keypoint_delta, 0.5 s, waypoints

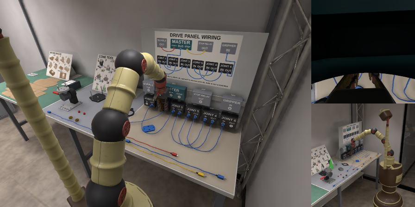R 40 653 957, 9 98 18, 89 0 -46, 22. Base. Camera 736, -1 54 84, 100 3 0

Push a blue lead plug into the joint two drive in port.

R498496497496501502504501498 B500500500
